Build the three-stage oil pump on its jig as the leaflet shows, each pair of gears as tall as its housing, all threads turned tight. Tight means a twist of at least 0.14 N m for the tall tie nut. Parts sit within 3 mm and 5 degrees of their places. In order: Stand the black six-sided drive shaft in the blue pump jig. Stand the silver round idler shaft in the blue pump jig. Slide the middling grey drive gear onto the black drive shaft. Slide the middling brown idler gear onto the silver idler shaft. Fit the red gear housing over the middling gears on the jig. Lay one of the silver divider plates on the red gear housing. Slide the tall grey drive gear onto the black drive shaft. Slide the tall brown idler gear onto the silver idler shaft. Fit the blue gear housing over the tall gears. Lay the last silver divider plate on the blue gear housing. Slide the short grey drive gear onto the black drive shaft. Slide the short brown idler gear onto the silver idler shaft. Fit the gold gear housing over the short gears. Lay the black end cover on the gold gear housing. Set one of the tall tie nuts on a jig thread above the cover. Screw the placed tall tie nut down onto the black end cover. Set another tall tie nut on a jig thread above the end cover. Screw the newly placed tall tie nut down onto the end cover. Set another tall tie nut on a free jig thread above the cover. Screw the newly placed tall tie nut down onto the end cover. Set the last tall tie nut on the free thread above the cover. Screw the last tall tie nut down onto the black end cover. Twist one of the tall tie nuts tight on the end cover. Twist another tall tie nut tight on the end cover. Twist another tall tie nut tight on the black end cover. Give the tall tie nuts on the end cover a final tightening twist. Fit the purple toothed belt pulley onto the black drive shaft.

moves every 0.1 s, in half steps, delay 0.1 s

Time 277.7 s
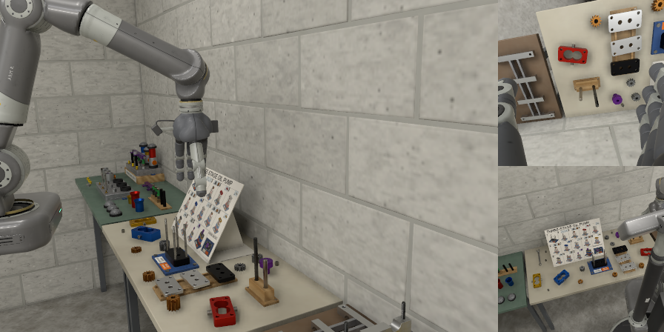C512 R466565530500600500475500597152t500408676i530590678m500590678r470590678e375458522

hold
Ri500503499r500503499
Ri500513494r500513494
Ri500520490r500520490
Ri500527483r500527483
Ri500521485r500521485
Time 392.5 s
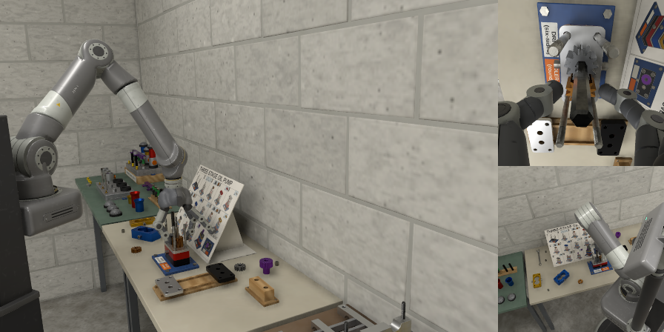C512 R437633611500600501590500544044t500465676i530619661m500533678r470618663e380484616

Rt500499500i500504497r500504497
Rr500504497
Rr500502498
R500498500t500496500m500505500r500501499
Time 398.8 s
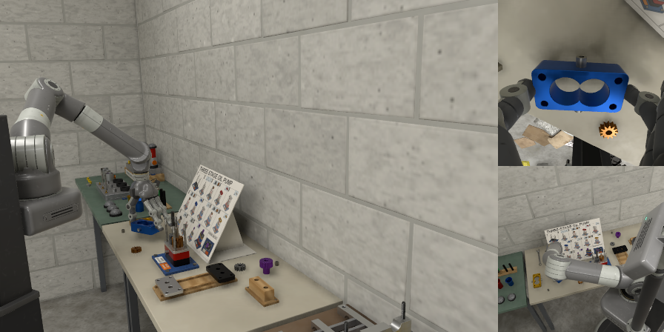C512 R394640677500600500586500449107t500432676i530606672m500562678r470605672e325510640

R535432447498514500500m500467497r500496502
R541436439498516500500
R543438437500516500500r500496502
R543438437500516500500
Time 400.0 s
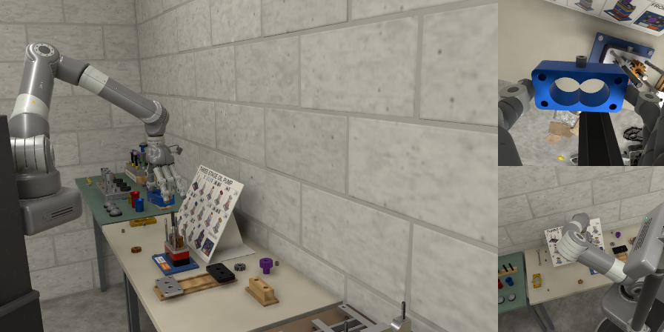C512 R420601638500600501563501422107t500432676i530608670m500563678r470597676e335483623

R552502424500520500500t500527500m500461496
R547506429500518500500m500460495r500498500
R539504439498516500500
R522502464
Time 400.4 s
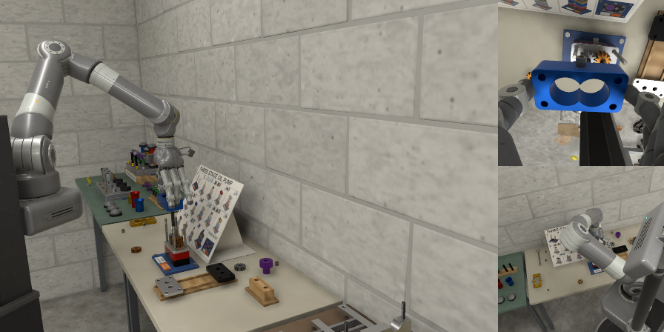C512 R431600621500600501550501414107t500432676i530608670m500562678r470596676e347482623

R507500488500502498500
hold
hold
hold
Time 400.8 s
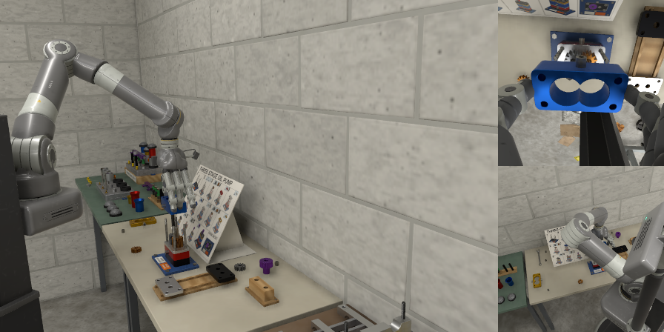C512 R435601614500600501546501411107t500432676i530608670m500562678r470594676e350482623

R500514500498500500500
R500532498498502500500
R502538500
R502536500
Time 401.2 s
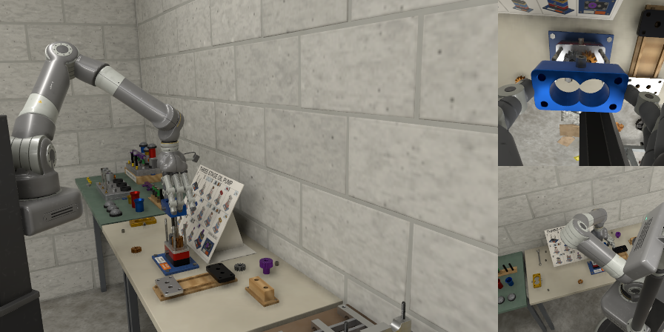C512 R435604614500600499545500411107t500432676i530608670m500562678r470594676e351484625

R500528498
R498520500
R500512500
R500508500
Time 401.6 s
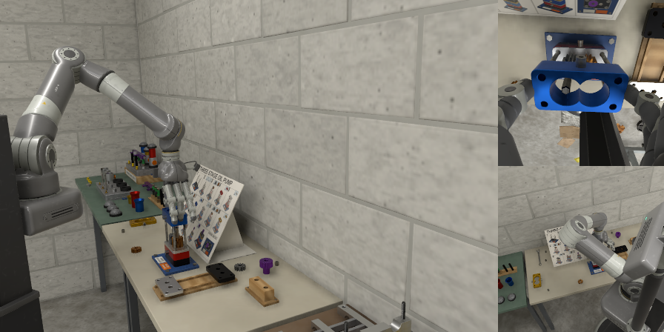C512 R435611614500600499545500411107t500432676i530608670m500562678r470594676e354488628

R500504500
hold
hold
R500522500
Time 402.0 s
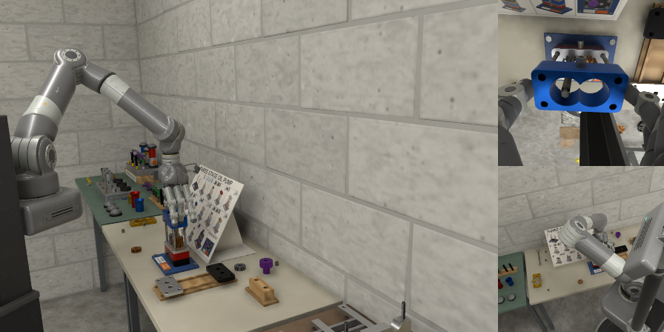C512 R436613614500600499545500411107t500432676i530608670m500562678r470594676e355488628

R500546500e515530521
R500550500
R498542499
R500532498
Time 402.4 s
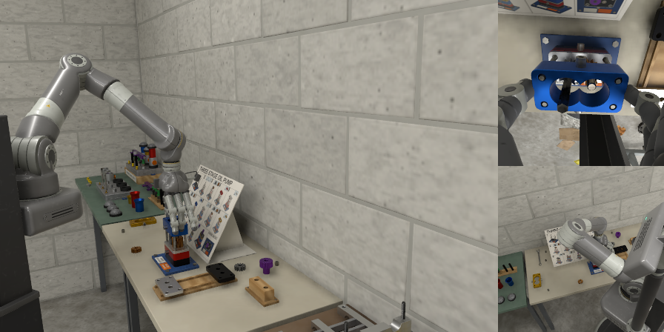C512 R435621614499600499545500411107t500432676i530608670m500562678r470594676e358494632

R500526500
R500524500
R500524498
R500524500
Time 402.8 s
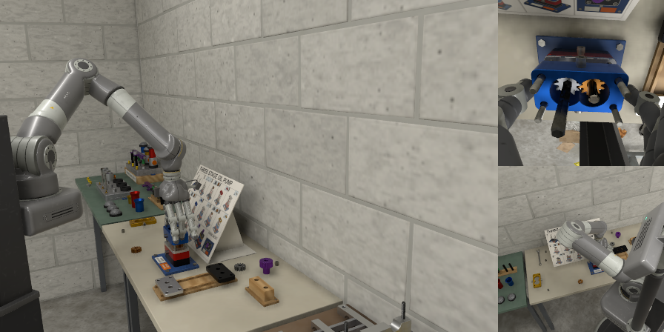C512 R435628614500600499545500411107t500432676i530608670m500562678r470594676e361497634

R500522500
R500512500
hold
hold
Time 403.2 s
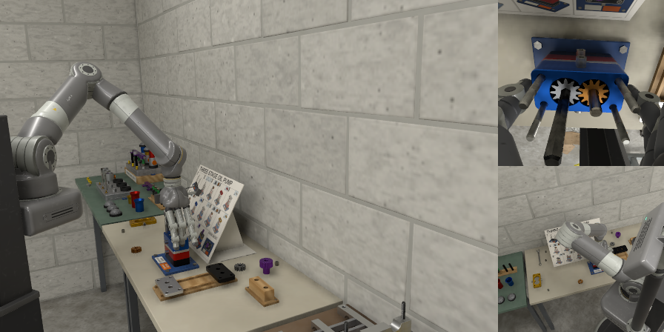C512 R435633614500600499545500411107t500432676i530608670m500562678r470594676e363500636

R500500498t500521500m500470498
Rt500507500m500490500
Rt500499500m500501500
R500500500t500498500m500502500
Rt500497501m500503501
Rt500497501
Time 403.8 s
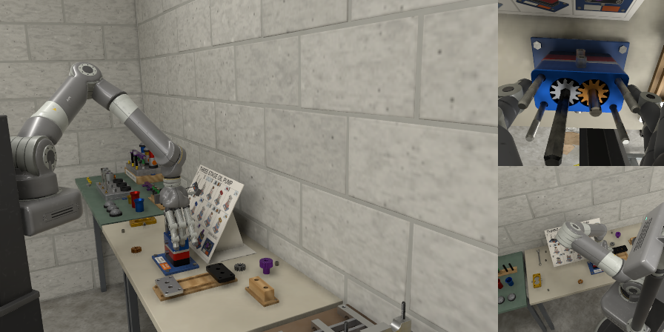C512 R435633614500600499545499411112t500430676i530608670m500565678r470594676e363500636

Rt500497501i500501499m500503500r500502499
Rt500497500i500508494m500506500r500514493
Ri500510493m500506499r500520489
Rt500499499i500511491r500517490
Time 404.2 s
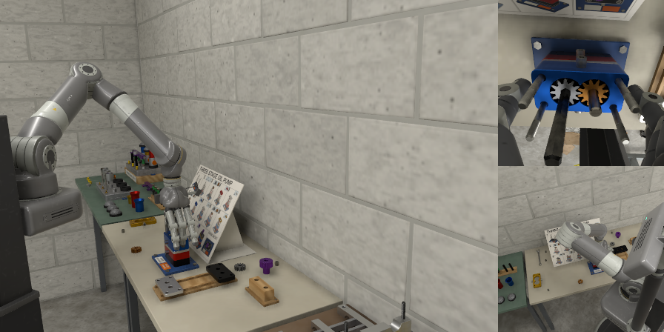C512 R435633614500600500545500411121t500426677i530612667m500570679r470603672e363500636

Ri500509492r500514490
Ri500507494m500501500r500511491
Rt500499500i500505496r500509493
R500496500
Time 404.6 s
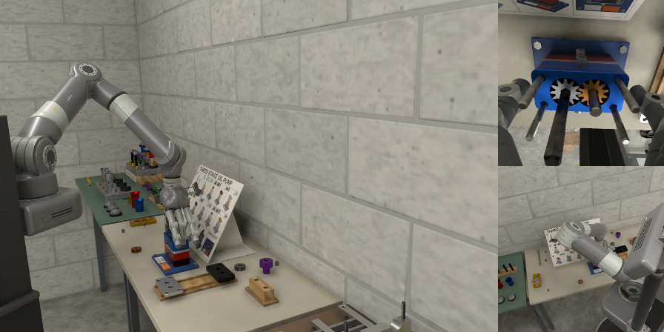C512 R435633614500600500545500411125t500425676i530623658m500573678r470621660e363500636

R500472500i500501499
R500446500
R500424500
R499414496t500501500
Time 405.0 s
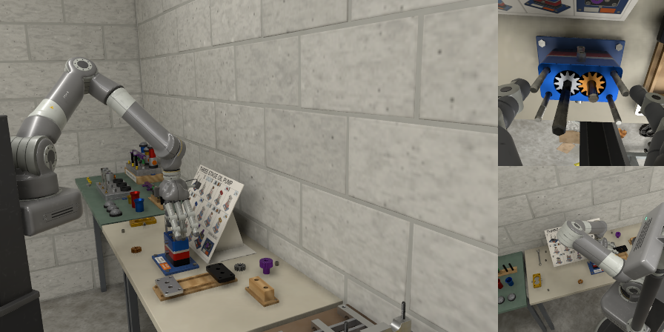C512 R435625614500600500545500411126t500424676i530624657m500573678r470624657e361496634

R500416484e470456468
R500426467
R501448444
R503472425
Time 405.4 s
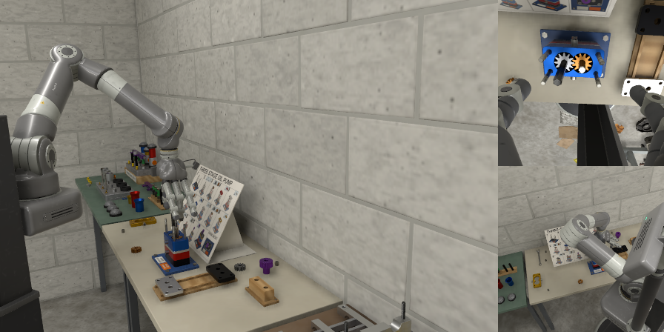C512 R435607609500600500545500411126t500425676i530625657m500573678r470624657e354486626

R505502415
R505528415
R504550419
R503564423
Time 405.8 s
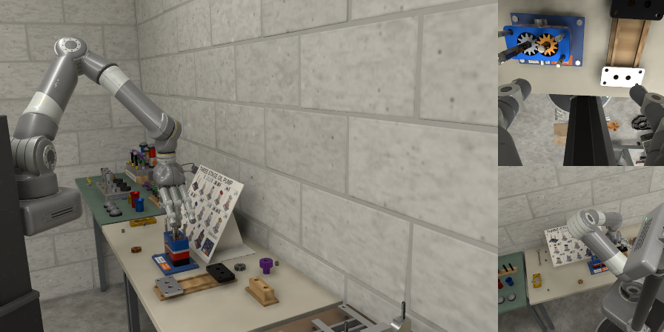C512 R436610590500600500545500411126t500425676i530625657m500573678r470624657e361481620

R501572426e584526499
R502576428e589532495
R502576430500500498500e593536486
R502574430e592540482
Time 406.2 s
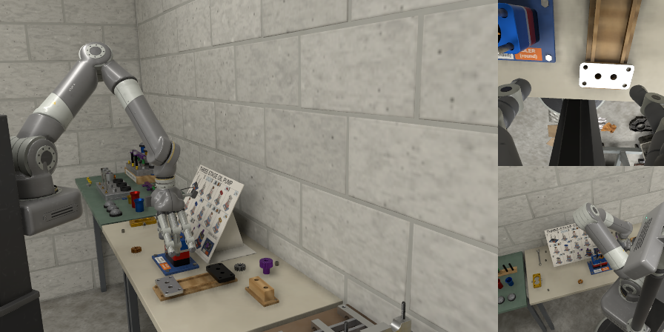C512 R437626574499600500545500411126t500425676i530625657m500573678r470624657e381486618

R501566436e586542480
R502556446e571538479
R501532469
hold
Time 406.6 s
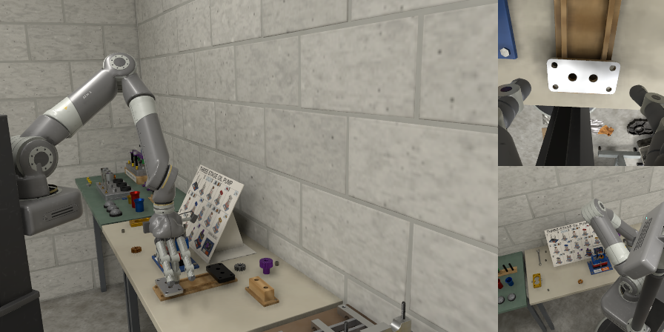C512 R437640561499600500545500411126t500425676i530625657m500573678r470624657e400495614

R498498500
hold
R500502500
R500516500
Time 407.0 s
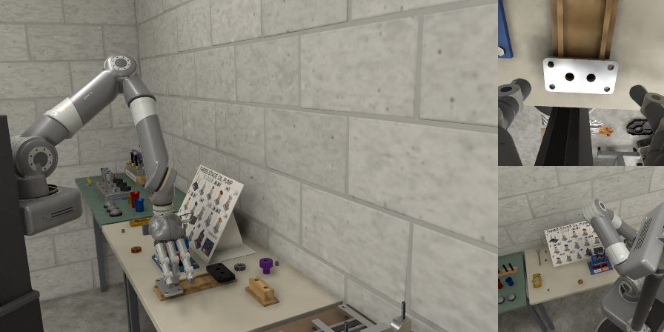C512 R437641561500600500545500411126t500425676i530625657m500573678r470624657e402496613

R498530500
R498536500
R500536500
R500532500
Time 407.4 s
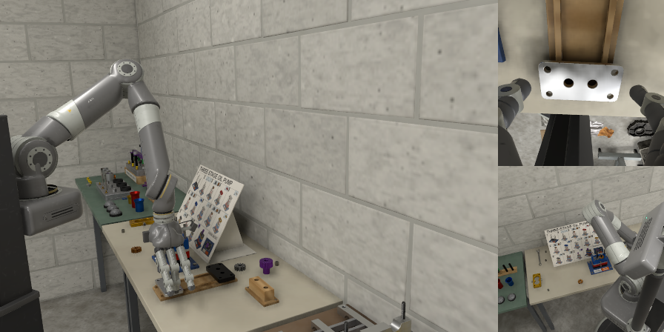C512 R437647561500600500545500411126t500425676i530625657m500573678r470624657e405500614

R500526500
R500514500
hold
hold
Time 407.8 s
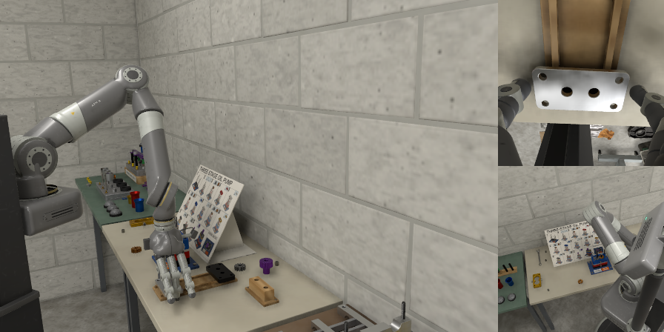C512 R437652561500600500545500411126t500425676i530625657m500573678r470624657e408505614

Rt500504500m500496500
Rt500511500m500488500
Rt500511500m500488500
Rt500509500m500495500
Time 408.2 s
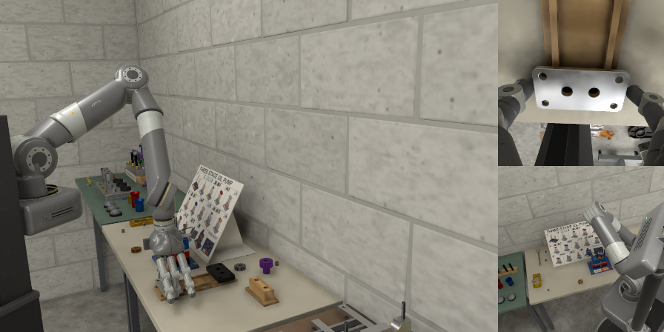C512 R437652561500600500545500411112t500431676i530625657m500566678r470624657e408505614

Rt500499501i500499501m500493501
Rt500507502i500494505m500477501r500495504
Rt500518501i500493506m500463498r500493506
Rt500524501i500492506m500463497r500493506
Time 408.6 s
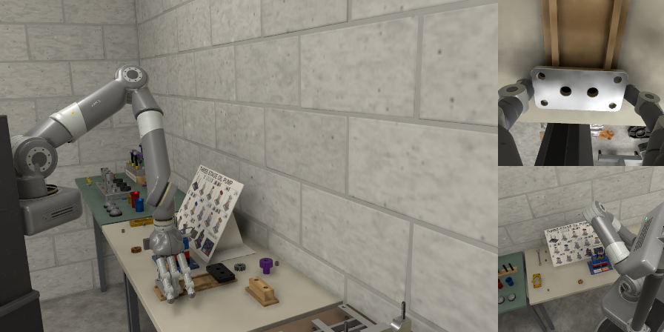C512 R437652561500600500545500411109t500430677i530621660m500562679r470622659e408504614

Rt500529499i500492506m500461495r500492506
Ri500492506r500492506
Ri500492505r500492506
Rt500526500i500492505r500492505
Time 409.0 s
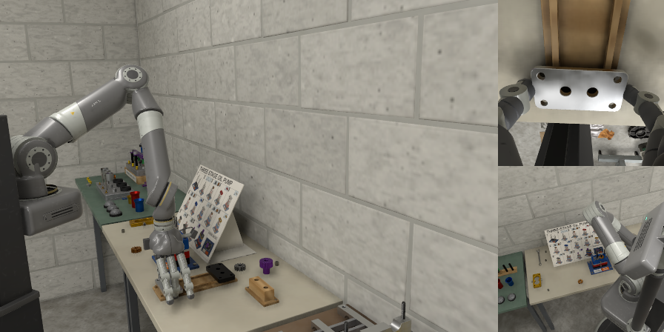C512 R437652561500600500545500411107t500432676i530612667m500562679r470613667e408504614

Rt500525500i500492505m500462495r500492505
R499496502t500524500i500492505m500463496
R499476513t500523500i500492505m500464496r500494503
R497452523i500493503m500465496
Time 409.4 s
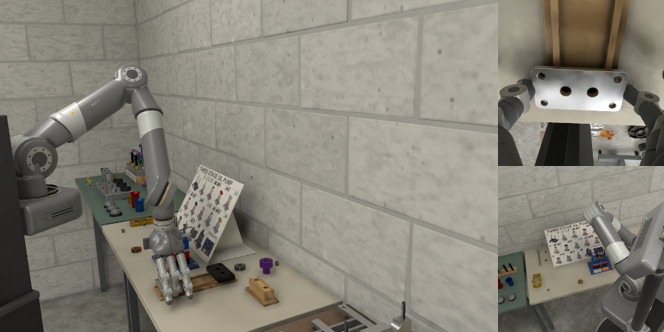C512 R437651561500600500545500411107t500432676i530602673m500562678r470604672e408504614

R494432536i500496502r500496502
R493424547t500522500i500497501m500466496r500496502
R494420553e411446515
R495420557t500525500i500498501m500460495r500497501e407452514
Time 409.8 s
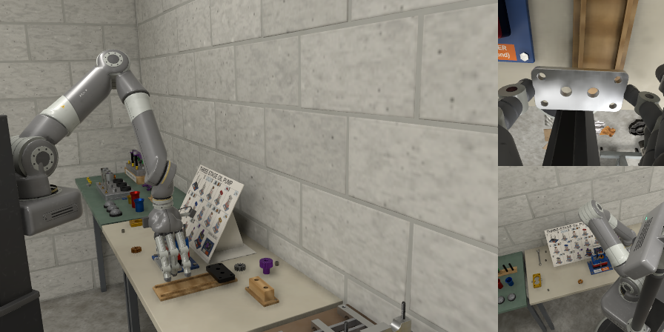C512 R436635570501600500545500411107t500432676i530596676m500562678r470598675e394492616

R491420560t500526500r500497501e405456506
R491420560t500527500e406462502
R491424560e412468500
R492430563e418476501
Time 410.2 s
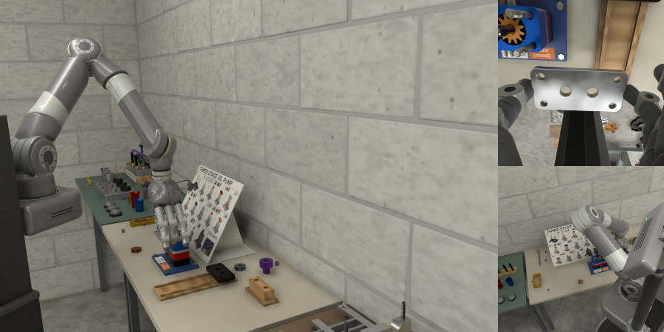C512 R434620581501600500545500411107t500431676i530595676m500562678r470595676e373482618

R492446572e429490504
R492464580
R492482580
R492494572
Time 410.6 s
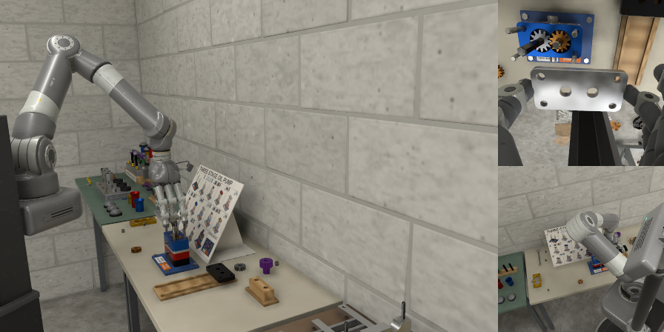C512 R432607599501600500545499411107t500431676i530595676m500562678r470595676e356479619

R494498543
R497500513
R502500500
hold
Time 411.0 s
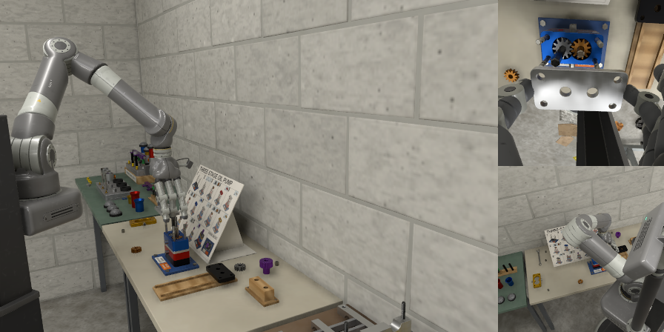C512 R431607607500600499545499411107t500431676i530595676m500562678r470595676e351481621

hold
hold
R509500512
R517504527
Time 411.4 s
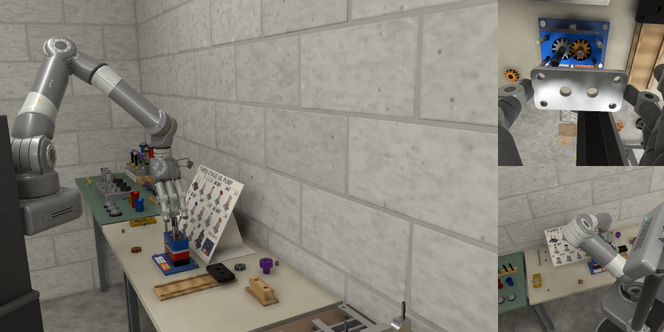C512 R431607607500600500545500411107t500431676i530595676m500562678r470595676e351481621

R519508530
R517510527
R510510516
R506510507
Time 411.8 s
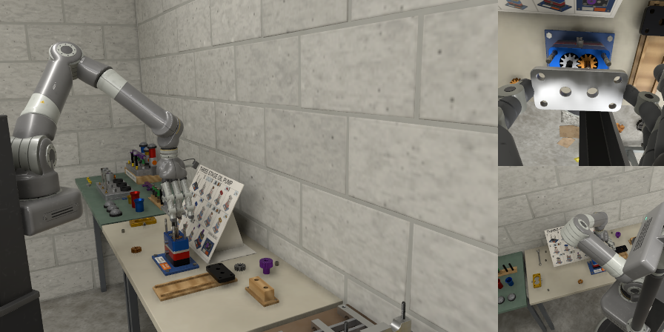C512 R435609614500600499545500411107t500431676i530595676m500562678r470595676e354484625

R502510501
R500510500
hold
hold
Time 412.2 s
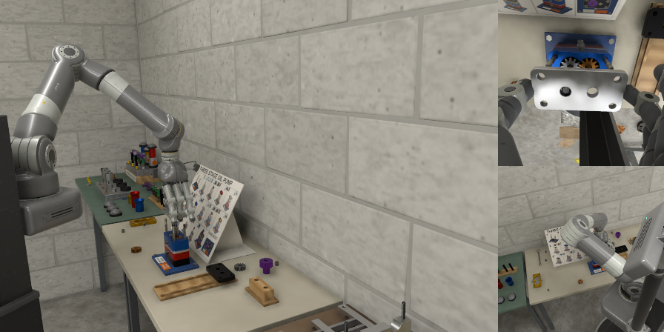C512 R435611614500600500545500411107t500431676i530595676m500562678r470595676e355486626

R500500500
hold
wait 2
R500512500
R500526500
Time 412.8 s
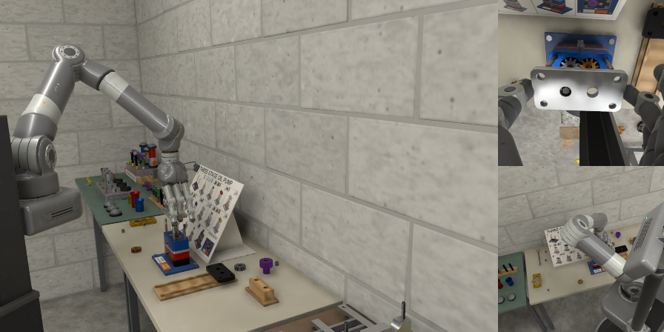C512 R435612614500600500545500411107t500431676i530595676m500562678r470595676e355486626

R500530500
R500526500
R500522498
R500522498
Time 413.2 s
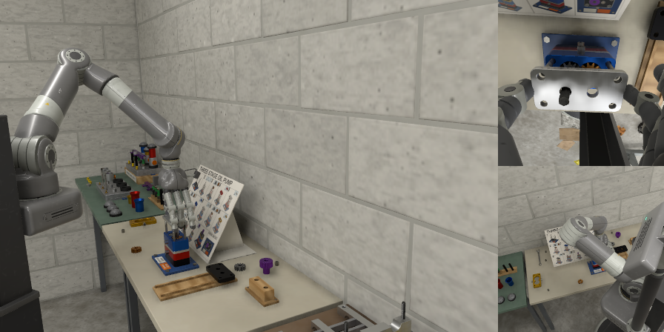C512 R435618614500600500545500411107t500431676i530595676m500562678r470595676e358489628

R500522500
R498522500
R500528500
R500536500e514526515
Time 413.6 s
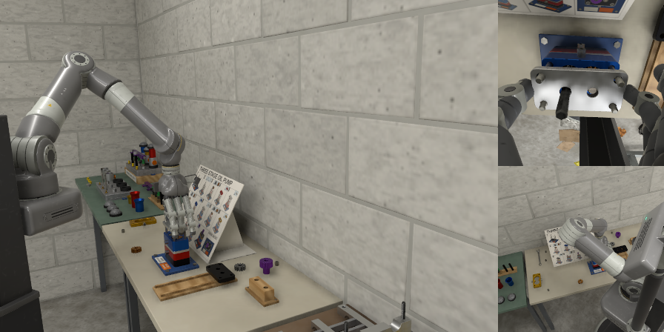C512 R435624614500600500545500411107t500431676i530595676m500562678r470595676e360491630

R500534500e512526516
R500526500
R500514500
R500504500
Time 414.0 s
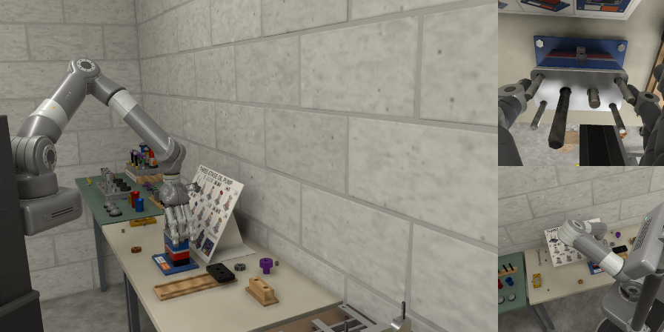C512 R435631614500600500545500411107t500431676i530595676m500562678r470595676e363497633

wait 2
R500500500t500520501m500470498
Rt500507500m500490500
Rt500499500m500501500
Rt500498500m500502500
Rt500497500m500502500
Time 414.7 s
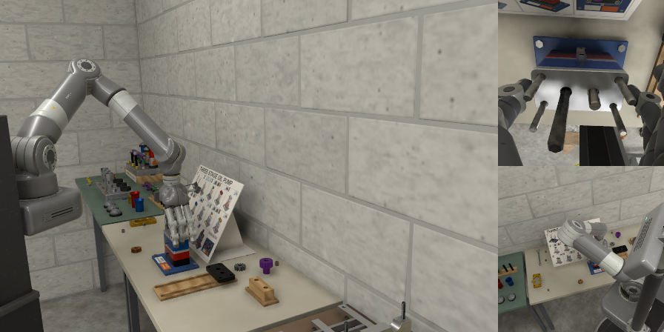C512 R435631614500600500545500411111t500430676i530595676m500564678r470595676e363497634

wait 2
Rt500501500
Rt500503500
Rt500505500
hold
Rt500504500
hold
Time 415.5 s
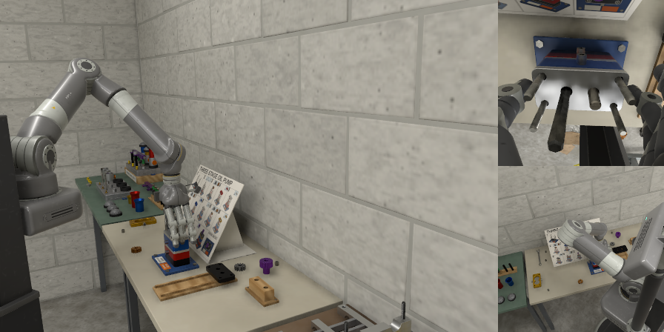C512 R435631614500600500545500411112t500431676i530595676m500566678r470595676e363497634

R500490500t500503500
R501464498m500500501
R504440499500498500500t500497502i500528482m500489501r500528482
R509428504500494500500t500506503i500523486m500474500r500522487
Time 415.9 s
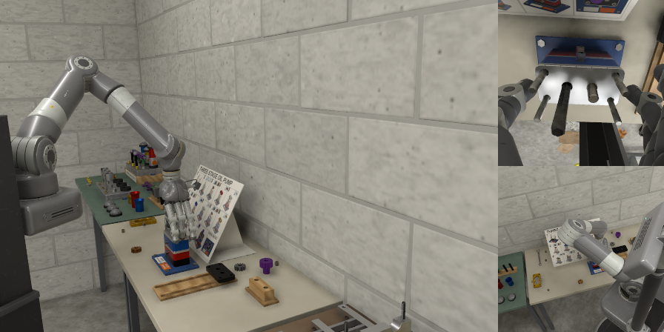C512 R436625614500600500545500411110t500433676i530596676m500566678r470596676e362495632

R523430511500488500500t500508502i500508495m500474499r500507496
R537438518500480500500t500496499i500511491m500502499r500510492
R553448523500474500500t500497498i500510492m500504500r500510492
R564458526502468500500t500497498m500496500
